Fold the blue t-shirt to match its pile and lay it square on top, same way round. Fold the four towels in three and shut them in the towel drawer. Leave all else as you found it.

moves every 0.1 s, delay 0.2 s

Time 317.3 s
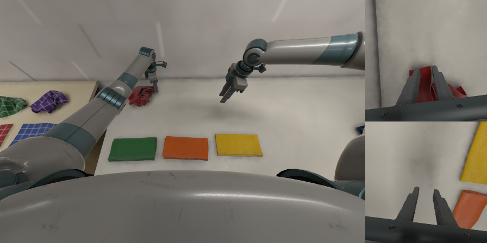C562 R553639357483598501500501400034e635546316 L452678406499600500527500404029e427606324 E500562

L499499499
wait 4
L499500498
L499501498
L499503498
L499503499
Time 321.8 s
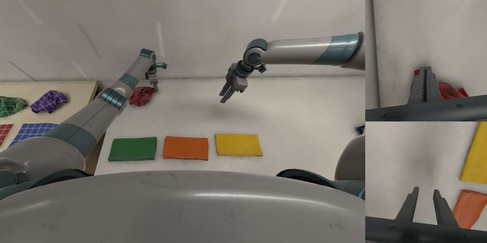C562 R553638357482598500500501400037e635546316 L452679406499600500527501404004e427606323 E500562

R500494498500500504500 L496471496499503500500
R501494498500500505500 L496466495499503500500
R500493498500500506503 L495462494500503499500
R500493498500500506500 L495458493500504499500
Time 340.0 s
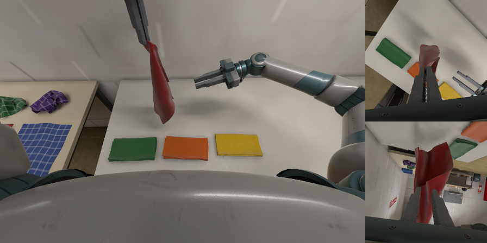C562 R512609355405528485516502401025e639578306 L471559349501600499563500577004e392510322 E500562

R469494504501497504497e472517518
R472495504501497504500e475512516
R475495503500498504500
R478496502500498503500
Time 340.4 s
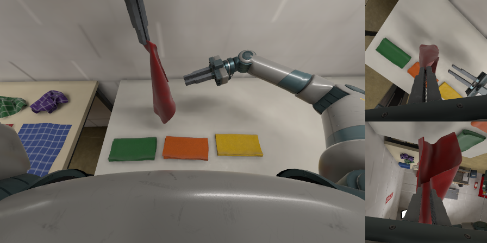C562 R501607357405523481521504402019e629585312 L471559349501600499563500577004e392510322 E500562

R482496502500498502497
R485497501500498502500
R488497501
R492498500
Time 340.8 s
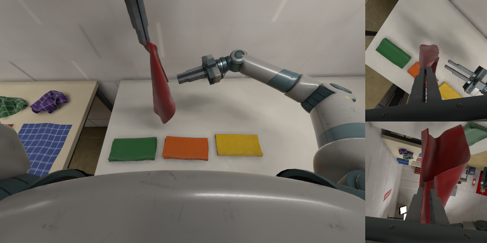C562 R494606358404520478523504403016e623588316 L471560349501600499563500577004e392510322 E500562

R495498500
R497498499
hold
hold
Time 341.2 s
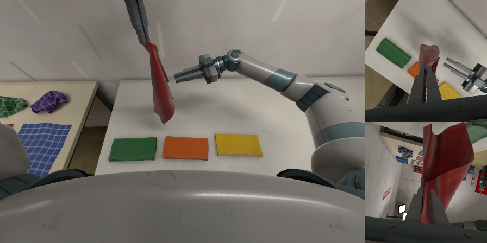C562 R491605359404519477524504403016e620589318 L471560349501600499563500577004e392510322 E500562

hold
hold
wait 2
R496499497501500500497
R492500496
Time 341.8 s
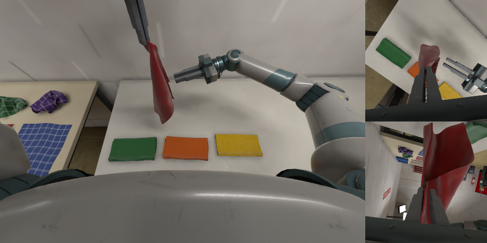C562 R491605359404519477524504403016e620589318 L471560349501600499563500577004e392510322 E500562

R487500494
R485501494
R484500495e490501507
R485501495e490501507
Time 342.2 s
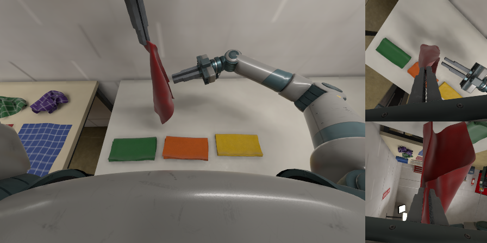C562 R488606358404519477524505403013e618589318 L471560349501600499563500577004e392510322 E500562

R487500495e491501506
R489501495e492503504
R492500495e494502503
R495500495e495502502
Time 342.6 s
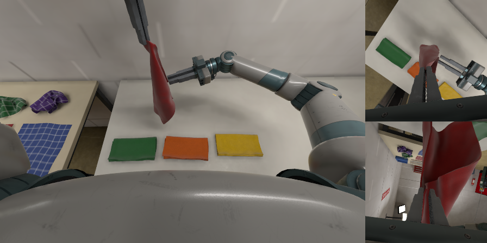C562 R483606356404519477524505403013e616589320 L471559349501600499563500577004e392510322 E500562

R498500495e497501501
R499500495e498502500
R499500495e498502501
R497500496e497502501
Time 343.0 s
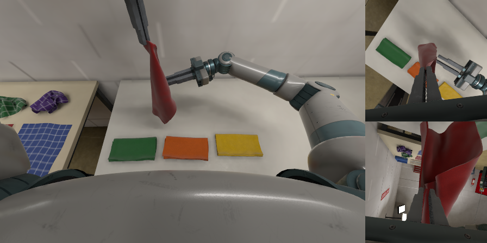C562 R482606355404519477524505403013e615590320 L471560349501600499563500577004e392510322 E500562

R495500496e496502502
R494500496e494502503
R494501497e494502503
R495500498e494502503
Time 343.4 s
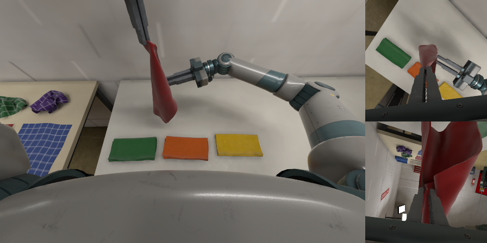C562 R481607354404519477524505403013e615590320 L471560349501600499563500577004e392510322 E500562

R496500498e496501502
Re496501502
hold
hold
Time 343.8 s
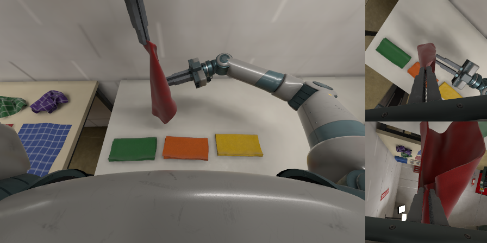C562 R479607354404519477524505403013e614590321 L471559349501600499563500577004e392510322 E500562

hold
hold
hold
hold
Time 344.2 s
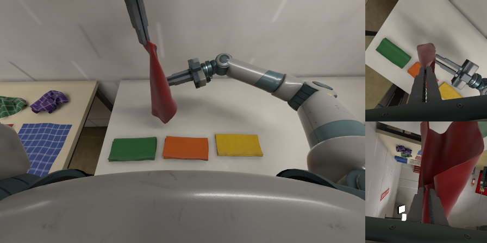C562 R479607354404519477524505403013e614590321 L471560349501600499563500577004e392510322 E500562

hold
hold
hold
hold
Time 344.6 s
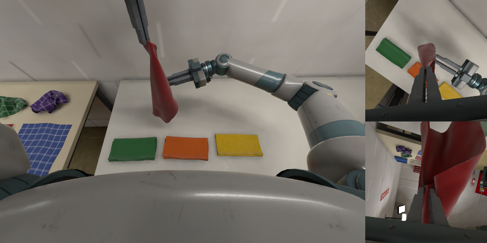C562 R479607354404519477524505403013e614590321 L471560349501600499563500577004e392510322 E500562

hold
hold
hold
hold
hold
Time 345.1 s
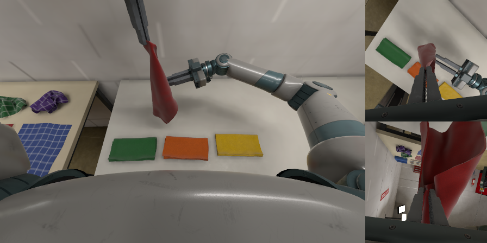C562 R479607354404519477524505403013e614590321 L471560349501600499563500577004e392510322 E500562

hold
hold
hold
hold
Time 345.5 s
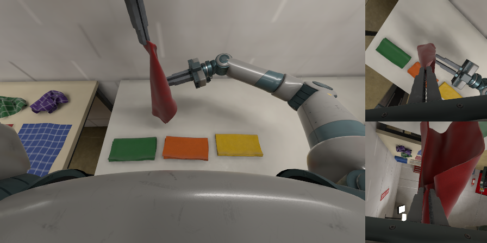C562 R479607354404519477524505403013e614590321 L471560349501600499563500577004e392510322 E500562

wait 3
R502499499499500500500
R504498499
R507498500
R509498501
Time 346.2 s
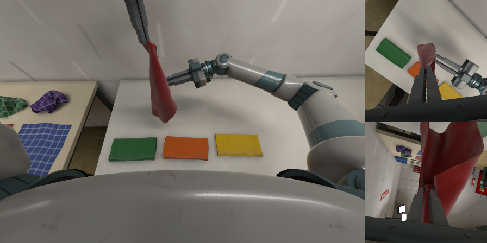C562 R479607354404519477524505403013e614590321 L471560349501600499563500577004e392510322 E500562

R510498503
R510499504
R509499504
R509499504
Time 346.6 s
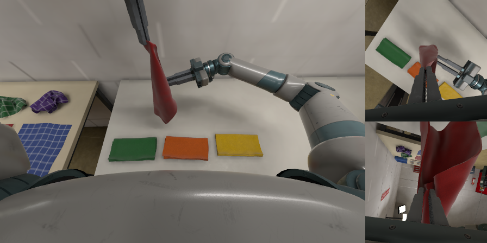C562 R482607354404519477524504403013e615590320 L471560349501600499563500577004e392510322 E500562

R508498503
R508498502
R506498501
R504498501
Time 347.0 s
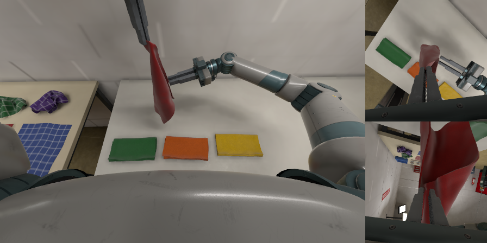C562 R485607356404519477524504403013e617590319 L471560349501600499563500577004e392510322 E500562

hold
hold
hold
hold
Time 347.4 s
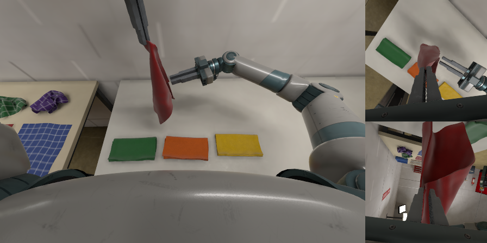C562 R487606357404519477524504403013e617590319 L471560349501600499563500577004e392510322 E500562

hold
hold
hold
hold
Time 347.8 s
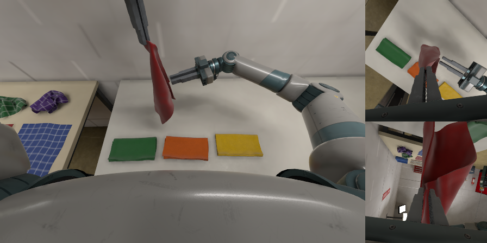C562 R487606357404519477524504403013e617590319 L471560349501600499563500577004e392510322 E500562

hold
hold
hold
hold
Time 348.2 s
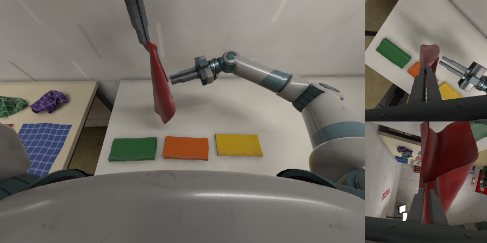C562 R487606357404519477524504403013e617590319 L471560349501600499563500577004e392510322 E500562

hold
hold
hold
hold
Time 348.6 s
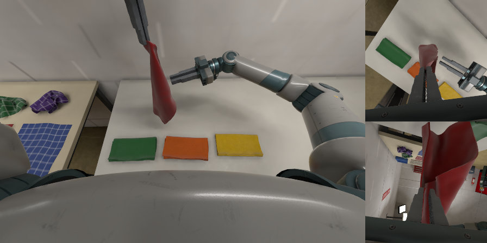C562 R487606357404519477524504403013e617590319 L471560349501600499563500577004e392510322 E500562

hold
hold
hold
hold
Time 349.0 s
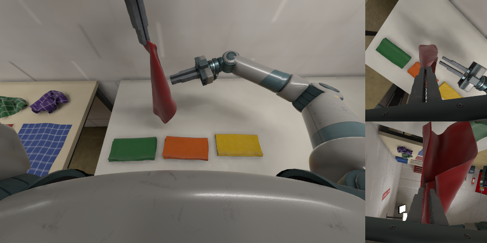C562 R487606357404519477524504403013e617590319 L471560349501600499563500577004e392510322 E500562

hold
hold
hold
hold
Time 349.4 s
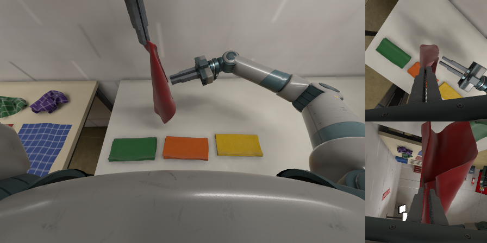C562 R487606357404519477524504403013e617590319 L471560349501600499563500577004e392510322 E500562

hold
hold
hold
hold
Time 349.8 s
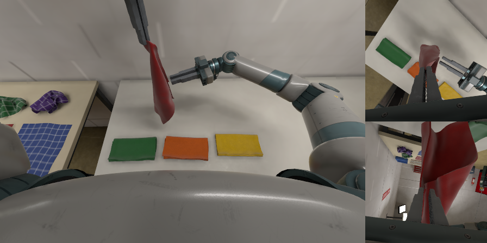C562 R487606357404519477524504403013e617590319 L471560349501600499563500577004e392510322 E500562

hold
hold
hold
hold
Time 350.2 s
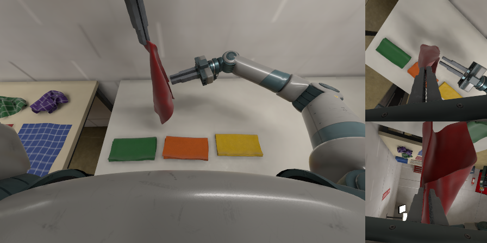C562 R487606357404519477524504403013e617590319 L471560349501600499563500577004e392510322 E500562

hold
hold
hold
hold
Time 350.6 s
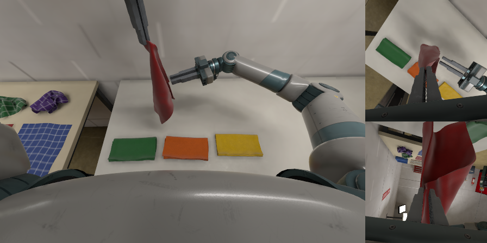C562 R487606357404519477524504403013e617590319 L471560349501600499563500577004e392510322 E500562

hold
hold
hold
hold
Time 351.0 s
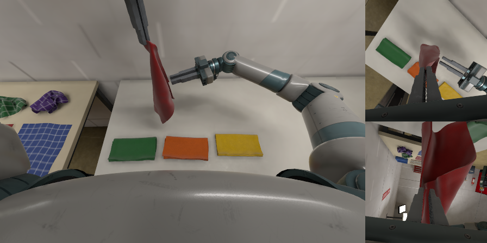C562 R487606357404519477524504403013e617590319 L471560349501600499563500577004e392510322 E500562

hold
hold
hold
hold
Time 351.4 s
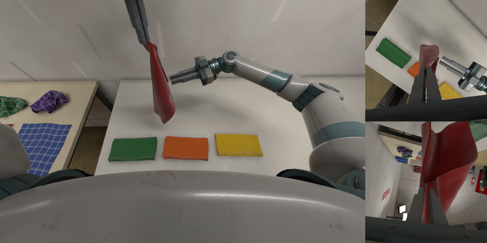C562 R487606357404519477524504403013e617590319 L471560349501600499563500577004e392510322 E500562

hold
hold
hold
hold
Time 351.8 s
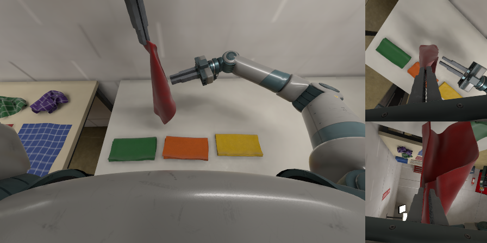C562 R487606357404519477524504403013e617590319 L471560349501600499563500577004e392510322 E500562

hold
hold
hold
hold
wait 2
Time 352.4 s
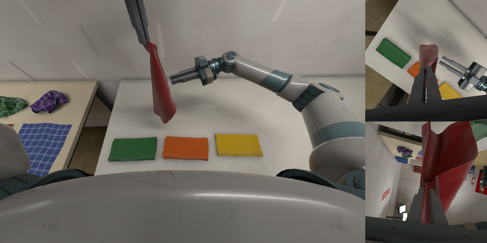C562 R487606357404519477524504403013e617590319 L471560349501600499563500577004e392510322 E500562

hold
hold
hold
hold
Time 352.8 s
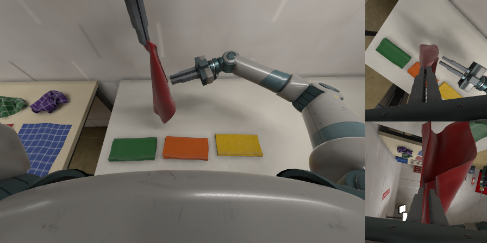C562 R487606357404519477524504403013e617590319 L471560349501600499563500577004e392510322 E500562

hold
hold
hold
hold
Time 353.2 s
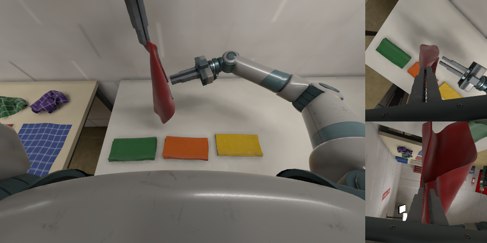C562 R487606357404519477524504403013e617590319 L471560349501600499563500577004e392510322 E500562

hold
hold
hold
hold
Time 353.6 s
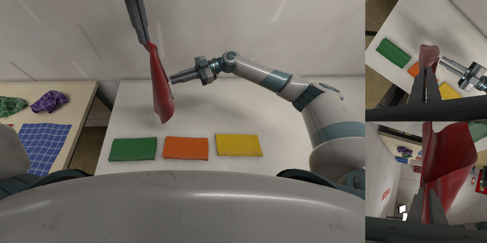C562 R487606357404519477524504403013e617590319 L471560349501600499563500577004e392510322 E500562

R499499500
R497498501
R496498501
R495498500e494498505
R494500499e494499505
R492500498e493500505
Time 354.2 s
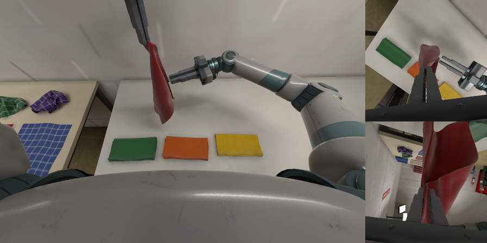C562 R486606358404519477524504403013e617590319 L471560349501600499563500577004e392510322 E500562

R491501497e492503504
R491500497e492502504
R492501497e493502503
R492501496e493503503
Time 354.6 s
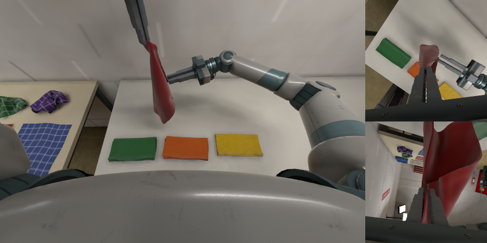C562 R483606357404519477524504403013e615590321 L471559349501600499563500577004e392510322 E500562

R493501497e494502503
R495500497e495502503
R497499498e496501502
Re496501502
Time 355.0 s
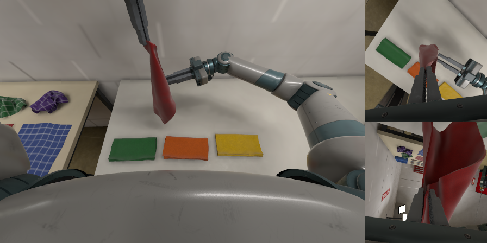C562 R481607357405519477524504403013e614590321 L471560349501600499563500577004e392510322 E500562

R499499499
hold
R500500499500500500487
hold
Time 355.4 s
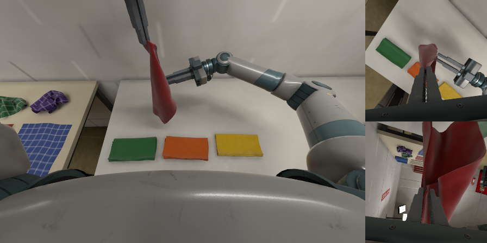C562 R480607356404519477524504403013e613590321 L471559349501600499563500577004e392510322 E500562

hold
hold
hold
hold
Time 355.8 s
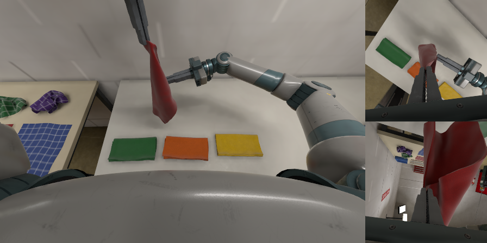C562 R480607357404519477524504403003e613591321 L471560349501600499563500577004e392510322 E500562

hold
hold
hold
hold
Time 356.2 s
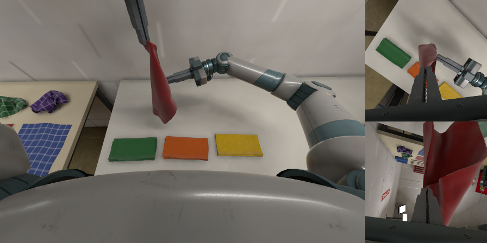C562 R480607357404519477524504403003e613591321 L471560349501600499563500577004e392510322 E500562

hold
hold
hold
R500498499
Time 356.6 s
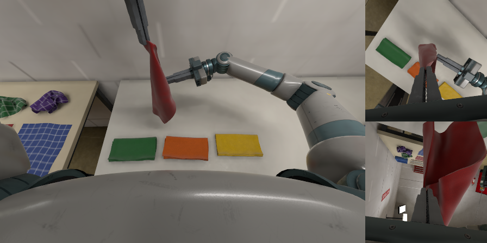C562 R480607357404519477524504403003e613591321 L471560349501600499563500577004e392510322 E500562

R501498499
R503497499500500499500
R505497499
R507496499500500498500
R509495500500500497500
R511494500500499496500
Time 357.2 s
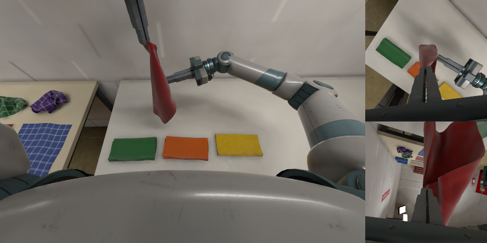C562 R482606357405520477524504403003e614589321 L471560349501600499563500577004e392510322 E500562

R513493501500499495500
R515493501500499495500e508481503
R516492501500500494500e510480502
R517492501500500494500e510479502
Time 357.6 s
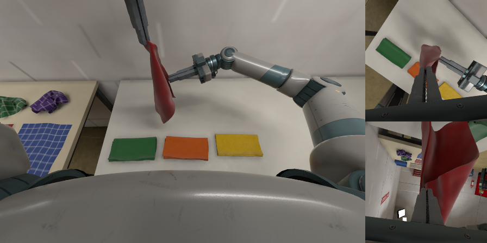C562 R485605357406524477525503403003e616586322 L471560349501600499563500577004e392510322 E500562

R517492502500500493500
R518492502500500493500
R518491502500499494500
R518492501500499494500
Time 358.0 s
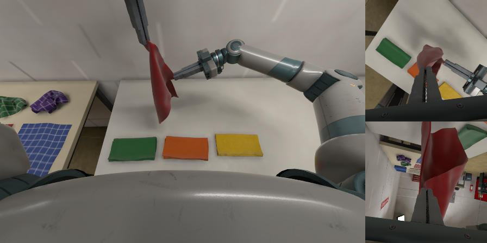C562 R491602359408530477524501403003e620579322 L471559349501600499563500577004e392510322 E500562

R517492501500499494500
R516492501500500494500
R515492501500500494500
R512494501500500495500
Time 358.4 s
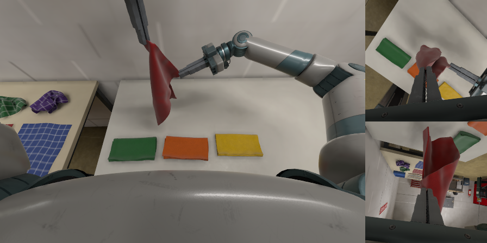C562 R497600360410537476525499403003e623573322 L471559349501600499563500577004e392510322 E500562

R509494500
R506496500500500498500
R504497500
R502498499500500499500
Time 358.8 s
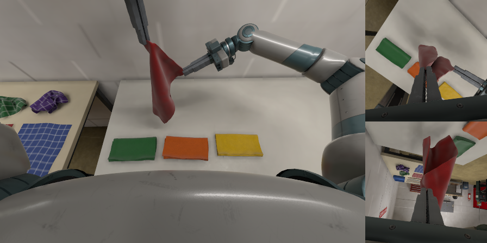C562 R501598360412541477525498403003e625569321 L471559349501600499563500577004e392510322 E500562

hold
hold
hold
hold
